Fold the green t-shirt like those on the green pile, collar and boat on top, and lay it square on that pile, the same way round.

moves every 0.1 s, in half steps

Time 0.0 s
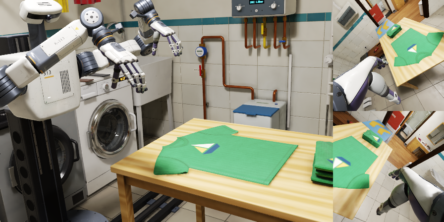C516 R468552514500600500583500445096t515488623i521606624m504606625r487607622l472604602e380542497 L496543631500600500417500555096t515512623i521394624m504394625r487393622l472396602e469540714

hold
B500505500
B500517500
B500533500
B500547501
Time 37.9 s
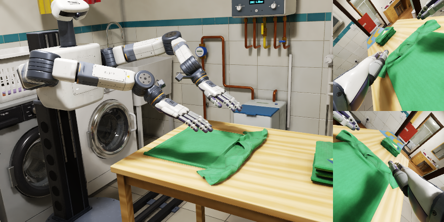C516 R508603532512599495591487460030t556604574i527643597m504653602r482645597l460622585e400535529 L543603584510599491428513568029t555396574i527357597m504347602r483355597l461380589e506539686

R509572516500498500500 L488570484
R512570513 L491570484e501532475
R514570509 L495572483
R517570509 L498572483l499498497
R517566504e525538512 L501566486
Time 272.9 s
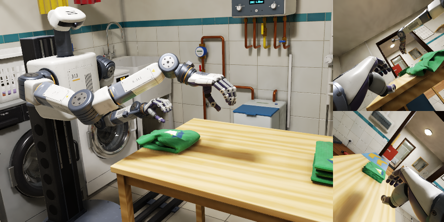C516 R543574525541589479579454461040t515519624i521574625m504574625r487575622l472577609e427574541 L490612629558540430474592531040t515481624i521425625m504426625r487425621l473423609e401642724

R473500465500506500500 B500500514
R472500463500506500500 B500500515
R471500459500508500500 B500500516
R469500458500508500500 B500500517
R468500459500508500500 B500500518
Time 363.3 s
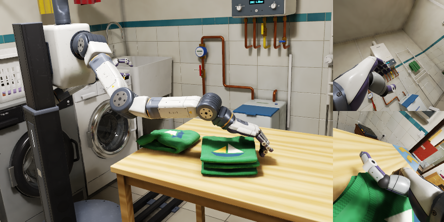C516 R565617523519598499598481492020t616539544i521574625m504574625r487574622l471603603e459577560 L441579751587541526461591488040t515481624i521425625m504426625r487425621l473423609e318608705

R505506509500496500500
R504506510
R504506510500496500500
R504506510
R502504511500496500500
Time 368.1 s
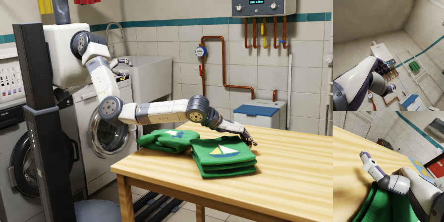C516 R555620540519598504595480523019t616539544i521572626m504574625r487574622l471603603e448585560 L440579751587541526461591488040t515481624i521425625m504426625r487425621l473423609e318608705

R489500502500492500500i500502499
R487500504500492500500i500504499
R487500504500492500500i500505498
R489500502501492501500
R487498501501492501500i500501501
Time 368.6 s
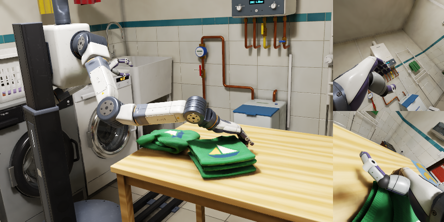C516 R551621541519598506594481529022t616539544i521577624m504574625r487574622l471603603e446585559 L440579751587541526461591488040t515481624i521425625m504426625r487425621l473423609e318608705

R487498501500492500500i500498501
R489500502500492500500i500497501
R490500501500494500500i500497501
R490500501500494500500i500495501
Ri500493500
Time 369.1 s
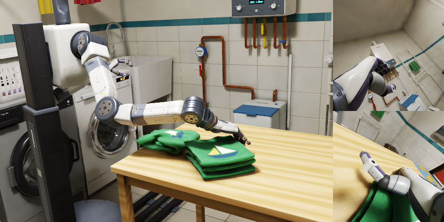C516 R549620541518598507592480535021t616539544i521575626m504574625r487574622l471603603e445585559 L441579751587541526461591488040t515481624i521425625m504426625r487425621l473423609e318608705

R494502500i500492499
hold
Ri499498499
Ri499502499
Ri499506499
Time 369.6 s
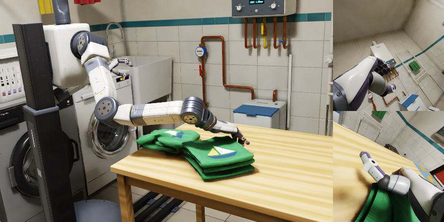C516 R548620541518598507591481536018t616539544i521570625m504574625r487574622l471603603e445585559 L440579751587541526461591488040t515481624i521425625m504426625r487425621l473423609e318608705

Ri500509500
R499500501500498500500i501504501
R496500501i501499501
R492500500500496500500
R489500499500494500500
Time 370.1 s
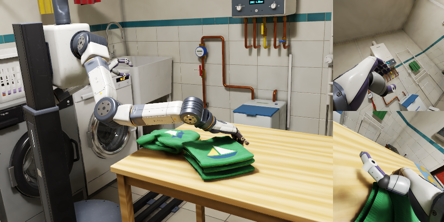C516 R547621541518598507591481537021t616539544i521575625m504574625r487574622l471603603e444585559 L441579751587541526461591488040t515481624i521425625m504426625r487425621l473423609e318608705

R489500499500494500500i500499500
R489500499500494500500i500498500
R487500501500494500500i500497500
R486500499500494500500i499496499
R486500499500494500500i499496499
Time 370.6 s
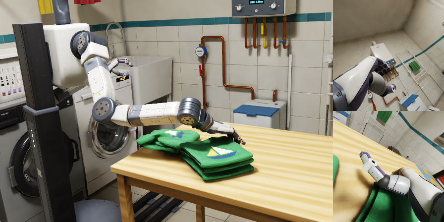C516 R544621541518598508589481542020t616539544i521573625m504574625r487574622l471603603e442585558 L441579751587541526461591488040t515481624i521425625m504426625r487425621l473423609e318608705

R489500499500494500500i499496499
R489500499500494500500i500498500
R487500498500494500500i501501501
R487500498501494501500i502503501
R487500498501494501500i502504501
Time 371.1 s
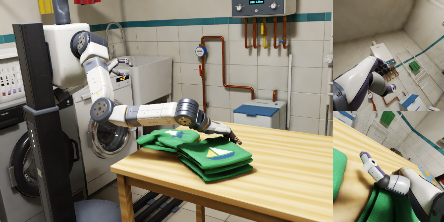C516 R541621541517598509586481547020t616539544i521573626m504574625r487574622l471603603e441585558 L440579751587541526461591488040t515481624i521425625m504426625r487425621l473423609e318608705

R489500499500494500500i501504500
R487500498500494500500i500502499
R487500498500492500500i499499499
R487500498500492500500i499498500
R487500498500492500500i499497500
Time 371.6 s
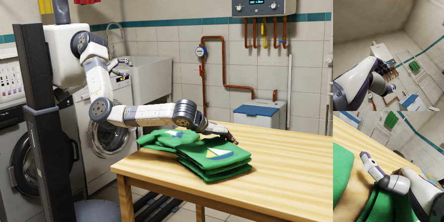C516 R538621541516598510583481552021t616539544i522576625m504574625r487574622l471603603e440585557 L440579751587541526461591488040t515481624i521425625m504426625r487425621l473423609e318608705

R487500498500494500500i499497500
R487500498500494500500i499496500
R487500498500492500500i499495500
R487500498500492500500i500495500
R487500498500492500500i500496499
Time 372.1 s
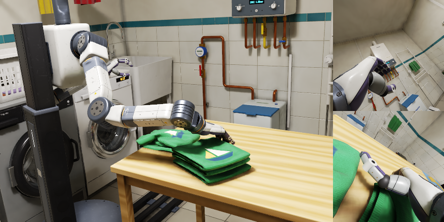C516 R535620540516598511580481557019t616539544i520572626m504574625r487574622l471603603e439584556 L440579751587541526461591488040t515481624i521425625m504426625r487425621l473423609e318608705

R487502498500492500500i501499499
R487502495500492500500i501502499
R489500497501494501500i501506500
R490500498500494503500i501507500
R493500498
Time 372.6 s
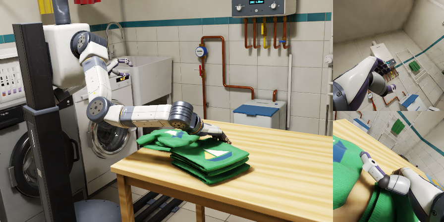C516 R532621540515598512576481562021t616539544i522576625m504574625r487574622l471603603e438584555 L440579751587541526461591488040t515481624i521425625m504426625r487425621l473423609e318608705

R496500498500498500500i499499501
Ri499496501
Ri499496500
Ri500495500m499499500
Ri500495499m500499500
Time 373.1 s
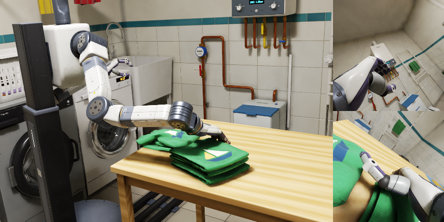C516 R531621540514598512576481562020t616539544i521574626m504574625r487574622l471603603e438583555 L440579751587541526461591488040t515481624i521425625m504426625r487425621l473423609e318608705

R501498501i500495499
R505494506i499496499
R511486509i499499499m500501500
R516472512i500502500
R519460515499502499500i500504501
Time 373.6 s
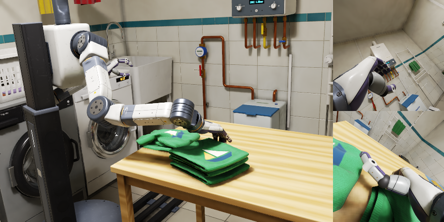C516 R533618541514598512576481562018t616539544i520571624m504574625r487574622l471603603e439583555 L440579751587541526461591488040t515481624i521425625m504426625r487425621l473423609e318608705

R512444510500506497500e498486486
R504434504500510497500e489486485
R499426499501510499500
R499426499503512497500
R497432497503514497500i501500500
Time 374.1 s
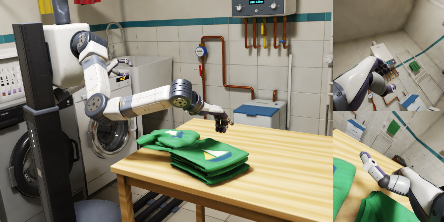C516 R535602542517598512580479557020t616539544i520573625m504574625r487574622l471603603e438580552 L440579751587541526461591488040t515481624i521425625m504426625r487425621l473423609e318608705

R495442491503520494500
R484462471505520493500
R474480451505522490500
R467494438505518493500
R466498433503514494500
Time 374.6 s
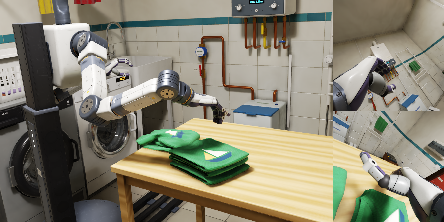C516 R530593534525596511587473541020t616539544i521573625m504574625r487574622l471603603e432581552 L440579751587541526461591488040t515481624i521425625m504426625r487425621l473423609e318608705

R468498432502512496500
R468500432502510496500
R468500432502510496500
R468500435502510496500
R466498433500510497500
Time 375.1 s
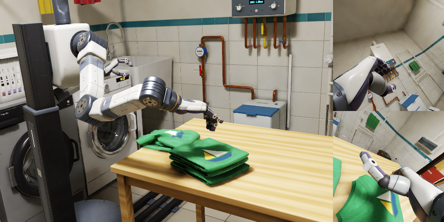C516 R522593517530595511589468533020t616539544i521573625m504574625r487574622l471603603e429579551 L440579751587541526461591488040t515481624i521425625m504426625r487425621l473423609e318608705

R466500433500508497500
R473500441500506497500
R477500451500506497500
R485498465
R488500478
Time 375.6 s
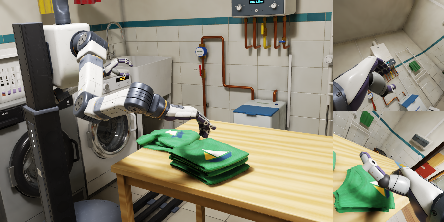C516 R516592503533594510590466527020t616539544i521573625m504574625r487574622l471603603e428576548 L441579751587541526461591488040t515481624i521425625m504426625r487425621l473423609e318608705

R495500488500502500500
hold
hold
hold
R506500500500504500500
R513500499500508500500
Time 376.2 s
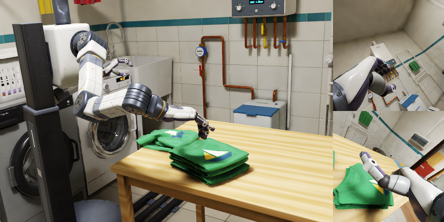C516 R515592502533594509590466526020t616539544i521573625m504574625r487574622l471603603e428575548 L440579751587541526461591488040t515481624i521425625m504426625r487425621l473423609e318608705

R521500500500514503500
R528500498500520503500
R536500497500524503500
R538502497501526504500
R540500499501528504500
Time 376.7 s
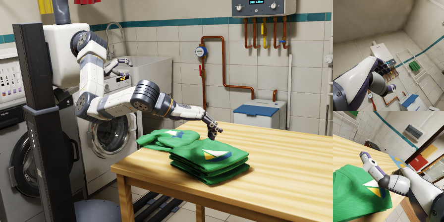C516 R522593501531595504594468510020t616539544i521573625m504574625r487574622l471603603e430577549 L440579751587541526461591488040t515481624i521425625m504426625r487425621l473423609e318608705

R541500500500530503500
R538502500500530503500
R538504500498530504500
R538504500500528506500
R537504502501528504500
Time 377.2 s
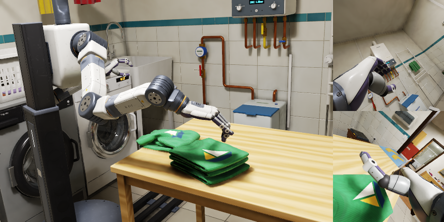C516 R532593501527596497595472485020t616539544i521573625m504574625r487574622l471603603e433578550 L440579751587541526461591488040t515481624i521425625m504426625r487425621l473423609e318608705

R535504503500528503500
R534506504498530504500e516496499
R534506504500530506500
R534506504501528504500
R534506504501528504500
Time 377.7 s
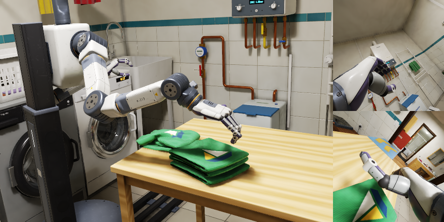C516 R541595501522597491589476462020t616539544i521573625m504574625r487574622l471603603e438577550 L440579751587541526461591488040t515481624i521425625m504426625r487425621l473423609e318608705

R532508506500528503500
R531514507500530503500
R528522507501530501500
R528526507503530503500
R528532507503528503500
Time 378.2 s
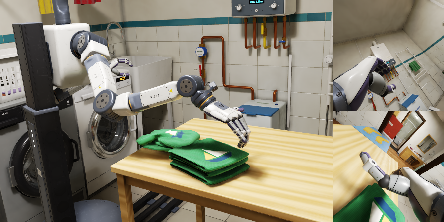C516 R548599503517598488577479440020t616539544i521573625m504574625r487574622l471603603e447577553 L440579751587541526461591488040t515481624i521425625m504426625r487425621l473423609e318608705

R525530507501524501500
R520526507501520501500
R513518505500516500500
R508512503500510500500
hold
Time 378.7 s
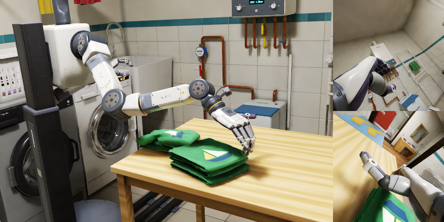C516 R552605504514598486566480428020t616539544i521573625m504574625r487574622l471603603e453578556 L441579751587541526461591488040t515481624i521425625m504426625r487425621l473423609e318608705

R501502501
hold
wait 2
R500502500
R500506500
R500510500
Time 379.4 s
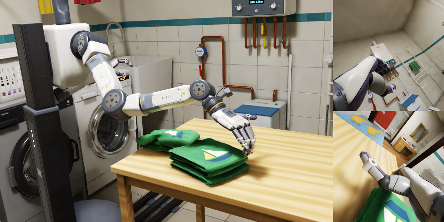C516 R553606504514598486566480428020t616539544i521573625m504574625r487574622l471603603e453578556 L440579751587541526461591488040t515481624i521425625m504426625r487425621l473423609e318608705

R500512500
R500512500
R500512500499502501500
R500512500
R500512500
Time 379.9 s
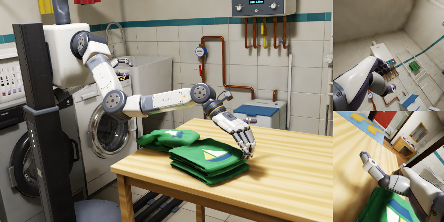C516 R553609504513598485566480427020t616539544i521573625m504574625r487574622l471603603e453579557 L440579751587541526461591488040t515481624i521425625m504426625r487425621l473423609e318608705

R500514500
R500514500
R500512500
R500510500
R500512500
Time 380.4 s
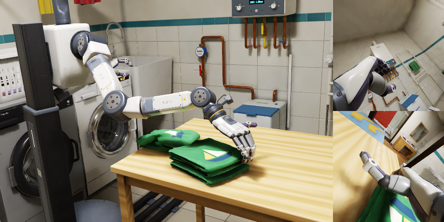C516 R553612504513598485566481427020t616539544i521573625m504574625r487574622l471603603e453579558 L440579751587541526461591488040t515481624i521425625m504426625r487425621l473423609e318608705

R500512500
R500512500
R500512500
R499514499501502501500
R499514499
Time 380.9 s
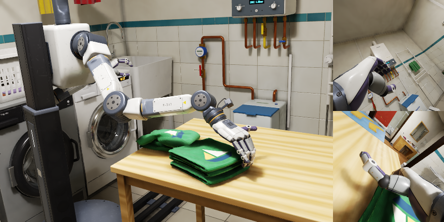C516 R552615504512598486565481427020t616539544i521573625m504574625r487574622l471603603e453580558 L440579751587541526461591488040t515481624i521425625m504426625r487425621l473423609e318608705

R500512500
R501512501
R500512500
R500512500
R500512500
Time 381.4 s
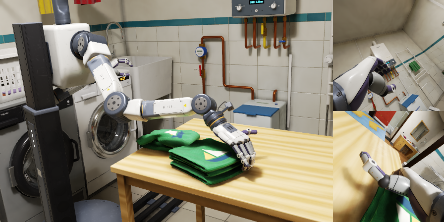C516 R553618504512598486565481427020t616539544i521573625m504574625r487574622l471603603e453581559 L440579751587541526461591488040t515481624i521425625m504426625r487425621l473423609e318608705

R500512500
R500512500
R500510500
R500508500
hold
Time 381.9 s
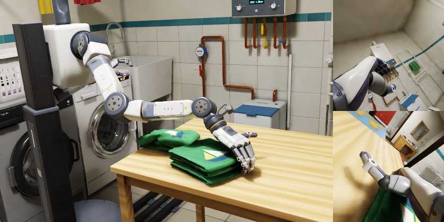C516 R553621504512598486565481427020t616539544i521573625m504574625r487574622l471603603e453581560 L440579751587541526461591488040t515481624i521425625m504426625r487425621l473423609e318608705

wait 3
R499500501
R496500504
R494500505500498500500
R493500507500496500500e485502492
R491498508500496500500
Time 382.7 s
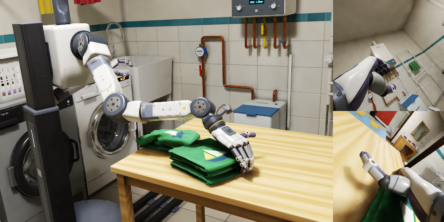C516 R551621505512598486566481427020t616539544i521574625m504574625r487574622l471603603e452582559 L441579751587541526461591488040t515481624i521425625m504426625r487425621l473423609e318608705

R491500508500496500500i499500500
R492500510500494500500
R491500511i499498500
R490500509500496500500i499497499
R491500508500496500500i500496499
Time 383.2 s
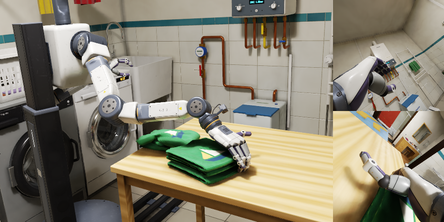C516 R549621507513598486569481430020t616539544i520574625m504574625r487574622l471603603e448584559 L441579751587541526461591488040t515481624i521425625m504426625r487425621l473423609e319608705

R491500508500494500500
R492500510i502498500
R490500509501496499500i502500500
R490500509501496499500i502502501
R490500509500496500500i500503501
